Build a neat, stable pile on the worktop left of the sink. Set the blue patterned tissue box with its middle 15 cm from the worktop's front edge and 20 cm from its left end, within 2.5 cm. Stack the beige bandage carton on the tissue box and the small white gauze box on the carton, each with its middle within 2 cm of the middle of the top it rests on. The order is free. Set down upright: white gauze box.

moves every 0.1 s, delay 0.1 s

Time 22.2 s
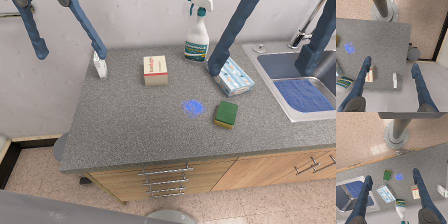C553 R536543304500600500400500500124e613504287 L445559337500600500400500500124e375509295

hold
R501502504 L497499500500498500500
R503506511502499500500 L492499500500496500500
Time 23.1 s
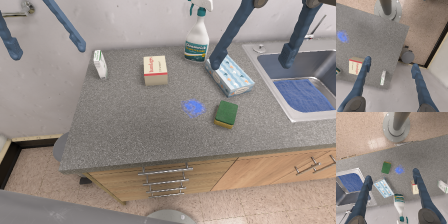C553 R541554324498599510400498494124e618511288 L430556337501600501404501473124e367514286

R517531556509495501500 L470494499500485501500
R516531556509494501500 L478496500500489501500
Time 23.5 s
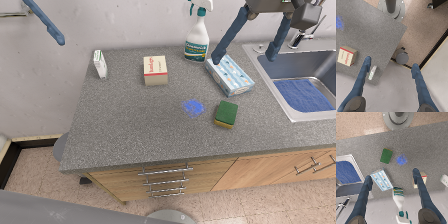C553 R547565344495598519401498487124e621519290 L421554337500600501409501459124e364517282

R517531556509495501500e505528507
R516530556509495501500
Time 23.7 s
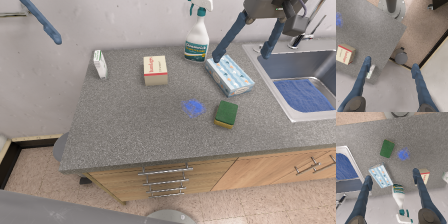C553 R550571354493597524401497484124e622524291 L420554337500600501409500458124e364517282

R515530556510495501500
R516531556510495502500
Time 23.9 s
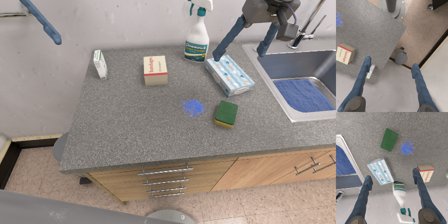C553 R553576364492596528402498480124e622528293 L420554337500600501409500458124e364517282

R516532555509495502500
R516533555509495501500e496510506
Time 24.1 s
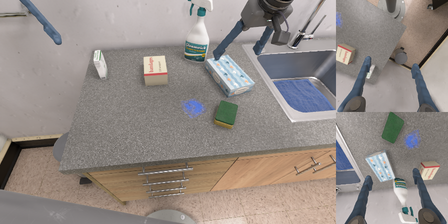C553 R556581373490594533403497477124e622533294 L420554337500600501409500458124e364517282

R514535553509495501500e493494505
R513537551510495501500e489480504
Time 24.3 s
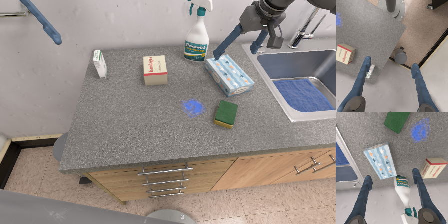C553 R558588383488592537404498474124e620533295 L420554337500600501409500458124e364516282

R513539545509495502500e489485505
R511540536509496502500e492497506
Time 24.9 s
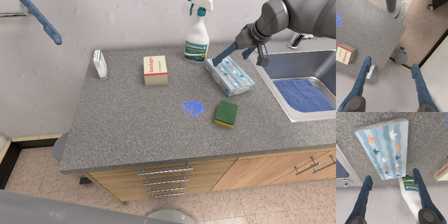C553 R563606397484587547406500467124e617533298 L420554337500600501409500458124e364516282

hold
hold
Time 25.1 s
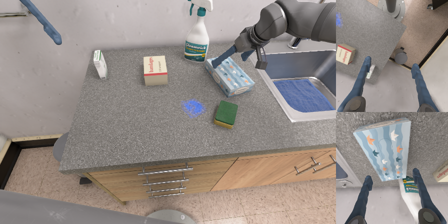C553 R563607398483587547406500467124e617533298 L420554337500600501409500458124e364516282

R500500500
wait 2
R500507501
R500515501
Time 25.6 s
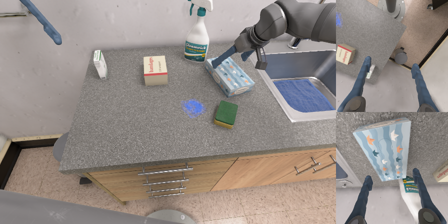C553 R563607398483587547406500467124e617534298 L420554337500600501409500458124e364517282

R500524501
R500527501
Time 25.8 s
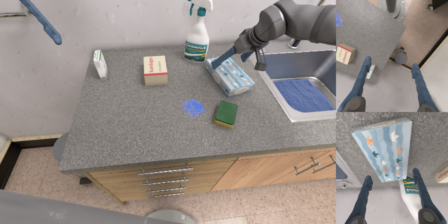C553 R563610398483587547406500467124e617536298 L420554337500600501409500458124e364517282

R500525500
R500518500
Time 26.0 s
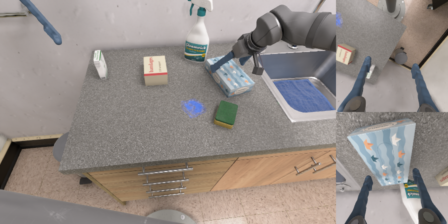C553 R563615398483587547406500467124e617538299 L420554337500600501409500458124e364516282

R500510500
R500504500
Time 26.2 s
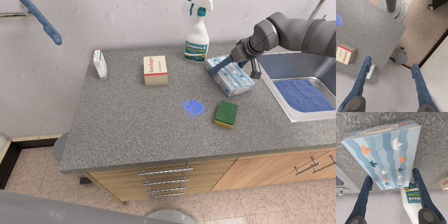C553 R563618398483587547406500467124e617539299 L420554337500600501409500458124e364516282

hold
R500500500500500500487
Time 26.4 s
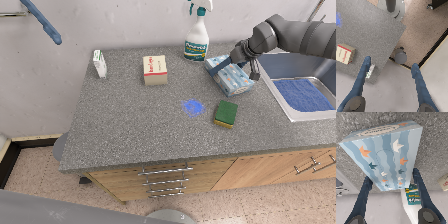C553 R563618398483587547406500467124e617539299 L420554337500600501409500458124e364516282

hold
R500500500
hold
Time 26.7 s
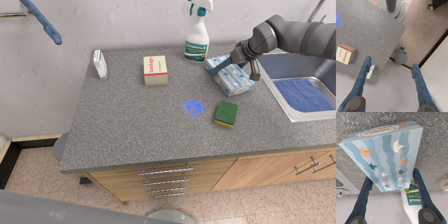C553 R563618398483587547406500467124e617539299 L420554337500600501409500458124e364516282

hold
hold
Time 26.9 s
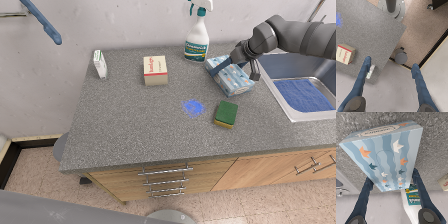C553 R563618398483587547406500467115e617539299 L420554337500600501409500458124e364516282

R500499500
R500495500
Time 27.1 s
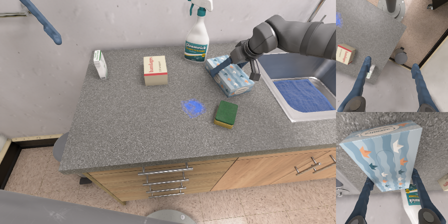C553 R563618398483587547406500467114e617539299 L420554337500600501409500458124e364516282

R500489500
R500481500
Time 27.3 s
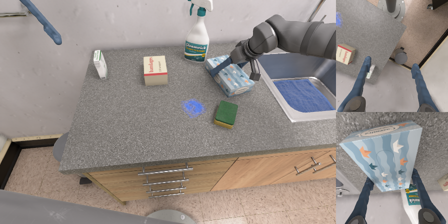C553 R563617398483587547406500467114e617539299 L420554337500600501409500458124e364516282

R500476500
R500476500
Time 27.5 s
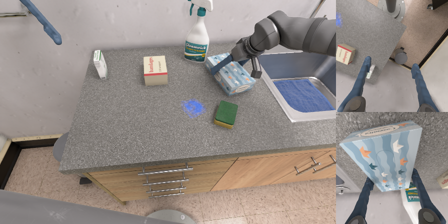C553 R563613398483587547406500467114e617537299 L420554337500600501409500458124e364516282

R500481500
R500488500
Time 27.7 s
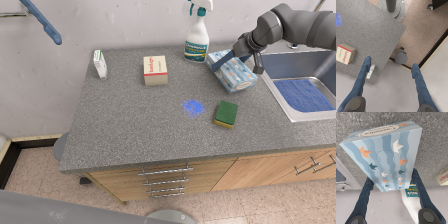C553 R563610398483587547406500467114e617535298 L420554337500600501409500458124e364516282

hold
hold
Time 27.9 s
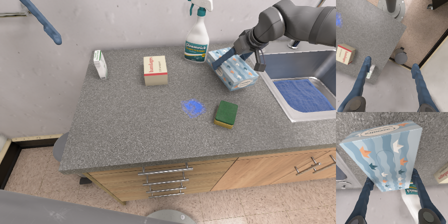C553 R563609398483587547406500467114e617534298 L420554337500600501409500458124e364516282

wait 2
R499492498
R496486493500501500500
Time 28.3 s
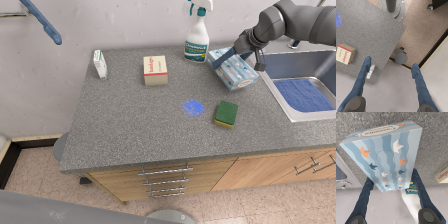C553 R563608398483587547406500467114e617534298 L420554337500600501409500458124e364516282

R488482480500502500500
R480484466500502500500
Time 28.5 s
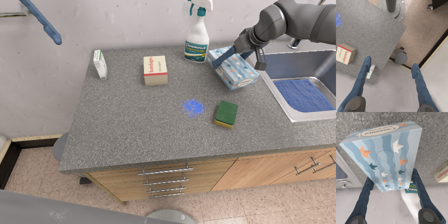C553 R562606397484586548405500467114e618532297 L420554337500600501409500458124e364516282

R473489455499503500500
R469493449499503500500
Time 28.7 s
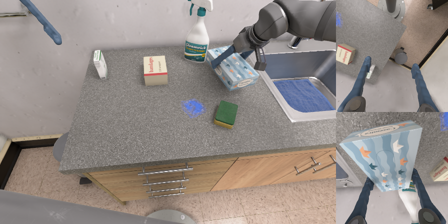C553 R558603390484586548405500469114e620529294 L420554337500600501409500458124e364517282

R466497445499503500500
R465499445499503500500
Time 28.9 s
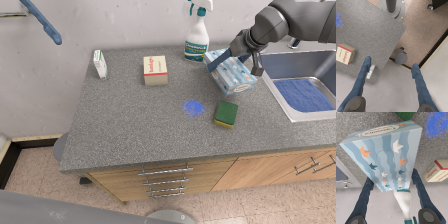C553 R552602381486586548404500471114e621526293 L420554337500600501409500458124e364517282

R463500446499504500500
R459500449499504500500
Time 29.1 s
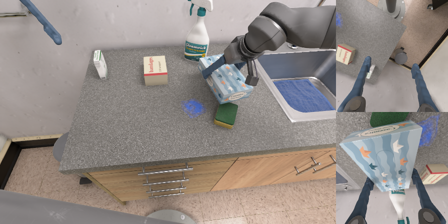C553 R546602371487586549404500473114e620524292 L420554337500600501409500458124e364517282

R455500453499503500500
R452499457499503500500
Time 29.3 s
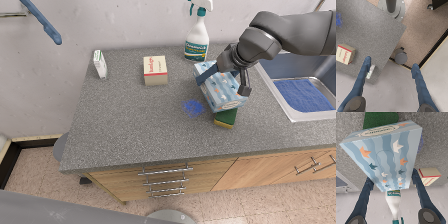C553 R539602362488586549403500476114e617522294 L420554337500600501409500458124e364516282

R449499461499503500500
R446499464500503500500
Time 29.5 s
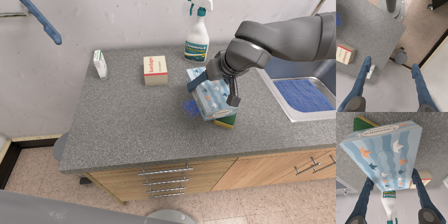C553 R530602355489587549403500478114e611519298 L420554337500600501409500458124e364516282

R443499467500503500500
R442500471500503501500
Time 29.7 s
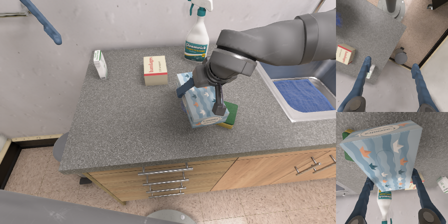C553 R520602349490586549402501480114e602517303 L420554337500600501409500458124e364516282

R440500476499503501500
R438500482499503500500
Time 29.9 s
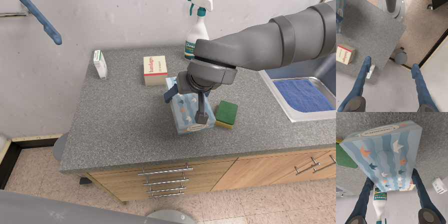C553 R510602344491586549402500482114e591516307 L420554337500600501409500458124e364516282

R436499488500503500500
R435499493500503500500
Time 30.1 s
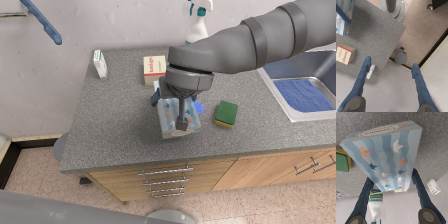C553 R499602341493587549401501484114e579515311 L420554337499600501409500458124e364516282

R436501497500503501500
R436504500500503501500
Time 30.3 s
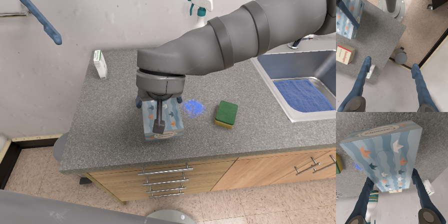C553 R488602340494587549401501486114e566516312 L420554337499600501409500458124e364516282

R441514501
R448524501500502501500 L500500500500500499500
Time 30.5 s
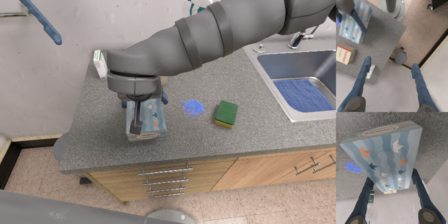C553 R476603340495587549401500489114e555517313 L420554337499600501409500458124e364516282

R464532501
R480534500e477527505
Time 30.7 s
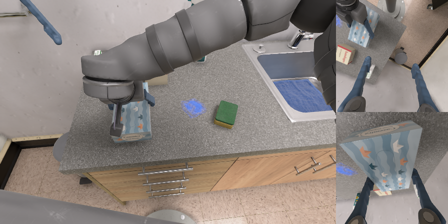C553 R467608340495587549401500490114e546522314 L420554337500600501409500458124e364517282

R492529500
R499521500
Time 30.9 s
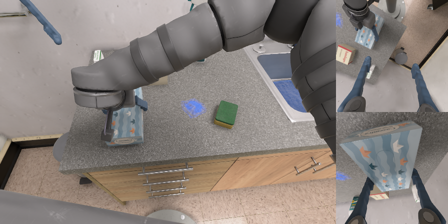C553 R464614340495587550400500490114e544526314 L420554337500600501409500458124e364517282

R500511500
hold
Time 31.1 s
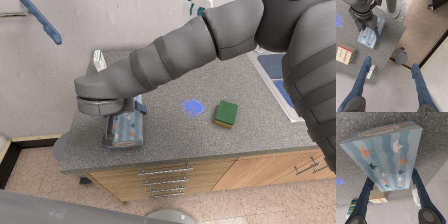C553 R464618340495587550401500490114e544528315 L420554337500600501409500458124e364517282

hold
hold
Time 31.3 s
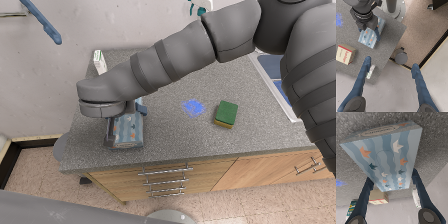C553 R464618340495587550401500490114e544528315 L420554337500600501409501458124e364517282

hold
R500500500500500500510
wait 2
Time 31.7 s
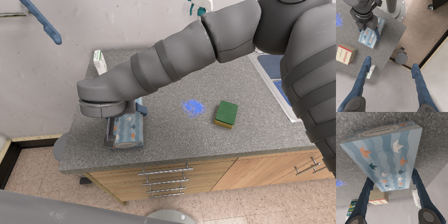C553 R464618340495587550401500490114e544528315 L420554337500600501409501458124e364517282

hold
hold
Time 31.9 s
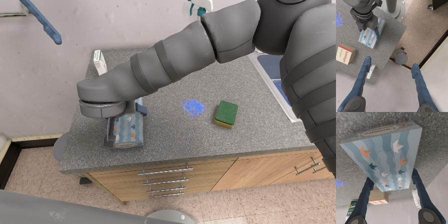C553 R464618340495587550401500490124e544528315 L420554337500600501409501458124e364517282

hold
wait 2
R500492500 L501503508500501500500
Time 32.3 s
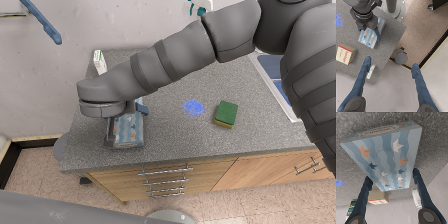C553 R464618340495587550401500490124e544528315 L420554337500600501409501458124e364517282

R501482501 L502508517501502501460
R503467508 L504514532502503501460
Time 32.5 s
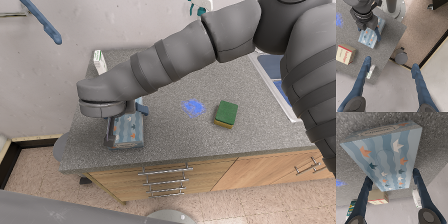C553 R464617340494587550401500490124e544526315 L421555338500600501409500458124e364516283

R507460517499500499500 L506520545503505501460
R512466534497500499500 L507524555504506501500
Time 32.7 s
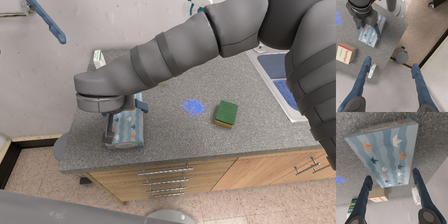C553 R464611341495587550401500490124e546522314 L421557344500600502408500460124e367516287

R518480549494500499500e524501504 L508527561505506501500
R522493559493500500500 L508528563506507501460
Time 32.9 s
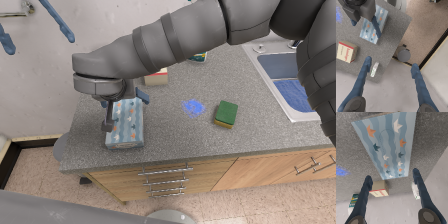C553 R467605348495588548401500490124e550521314 L423562354499600503407500464100e370515293

R524500563492500500500 L509529564506507501480
R524503564492500499500 L509529563505507501500
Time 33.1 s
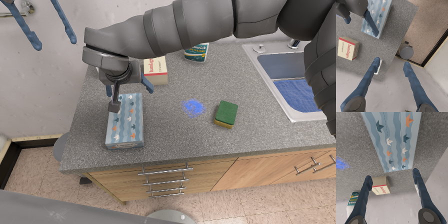C553 R471604358495590543401500490124e554524315 L424567365498600506405500468068e374516299

R524503563492500499500 L508530562505507502500
R523503563493500500500 L508533561506507502500
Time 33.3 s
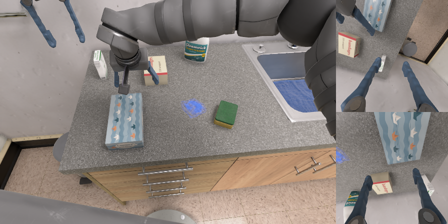C553 R475604370496592538401500490124e554527316 L426572376498600508404500472066e380517305

R523503562493500500500 L507537557506507501500
R522503559494500499500 L506541549506506501500
